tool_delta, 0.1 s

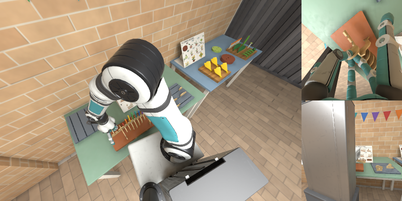R -262 721 251, 2 100 0, 81 -1 58, 3, tips 0 -9 146, 95 -31 143, 6 8 147, -7 8 147, -89 -29 145. Base. Camera 913, 0 83 56, 100 0 0

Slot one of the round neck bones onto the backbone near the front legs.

R502499523501500500497t500514491i504499497m492488491r509489492l500500500
